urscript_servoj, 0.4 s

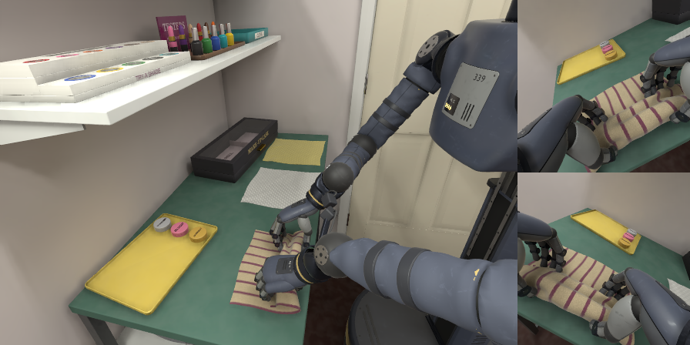R joints 32 4 -62 93 -2 -81 80, 500 90 485, 5 26 -96, 98 -18 1, 43, tips 15 16 124, 21 73 125, 4 75 125, -13 76 121, -28 70 109. L joints 68 58 -102 103 43 -29 63, 522 205 485, -6 -25 -97, -98 22 0, 44, tips 15 -18 124, 21 -76 125, 4 -77 125, -13 -71 122, -28 -73 109. Torso joints 729. Base. Camera 524 623 1021, 8 -86 -50, -100 -6 -6
servoj([0.5524, 0.0715, -1.0906, 1.6251, -0.0433, -1.4102, 1.3957]) # right
rq_move(140) # right
set_thumb([0.015, 0.016, 0.124]) # right
set_index([0.021, 0.073, 0.125]) # right
set_middle([0.004, 0.075, 0.125]) # right
set_ring([-0.013, 0.076, 0.121]) # right
set_little([-0.028, 0.070, 0.109]) # right
servoj([1.1844, 1.0048, -1.7765, 1.7939, 0.7542, -0.4975, 1.1021]) # left
rq_move(138) # left
set_thumb([0.015, -0.018, 0.124]) # left
set_index([0.021, -0.076, 0.125]) # left
set_middle([0.004, -0.077, 0.125]) # left
set_ring([-0.013, -0.071, 0.122]) # left
set_little([-0.028, -0.073, 0.109]) # left
set_torso([0.729])
set_base([0.000, 0.000, 0.0000])

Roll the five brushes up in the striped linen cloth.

servoj([0.5586, 0.0641, -1.0853, 1.6307, -0.0366, -1.4423, 1.3884]) # right
rq_move(114) # right
set_thumb([0.015, 0.014, 0.124]) # right
set_index([0.021, 0.082, 0.125]) # right
set_middle([0.004, 0.081, 0.125]) # right
set_ring([-0.013, 0.081, 0.121]) # right
set_little([-0.028, 0.083, 0.110]) # right
servoj([1.1908, 1.0154, -1.7748, 1.8075, 0.7605, -0.5040, 1.0975]) # left
rq_move(115) # left
set_thumb([0.015, -0.012, 0.124]) # left
set_index([0.021, -0.081, 0.125]) # left
set_middle([0.004, -0.080, 0.125]) # left
set_ring([-0.013, -0.081, 0.122]) # left
set_little([-0.028, -0.083, 0.109]) # left
